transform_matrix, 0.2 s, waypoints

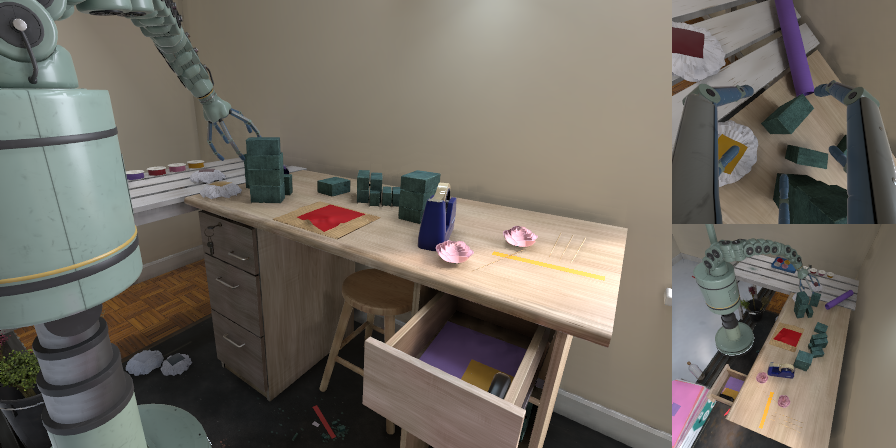R 699 340 329, 58 5 -81, -3 -100 -9, 147, tips 0 -80 191, 76 -25 192, 47 65 192, -47 64 192, -76 -25 192. Camera -151 -786 523, 74 58 -34, 62 -78 0
matrix: 0.815 -0.034 0.579 0.699 -0.077 -0.996 0.050 0.340 0.575 -0.085 -0.814 0.329; gripper: 0.147; thumb: 0.000 -0.080 0.191; index: 0.076 -0.025 0.192; middle: 0.047 0.065 0.192; ring: -0.047 0.064 0.192; little: -0.076 -0.025 0.192

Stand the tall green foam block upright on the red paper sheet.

matrix: 0.815 -0.044 0.578 0.718 -0.119 -0.989 0.092 0.335 0.567 -0.144 -0.811 0.307; gripper: 0.153; thumb: 0.000 -0.083 0.191; index: 0.079 -0.025 0.192; middle: 0.049 0.067 0.192; ring: -0.049 0.067 0.192; little: -0.079 -0.026 0.192
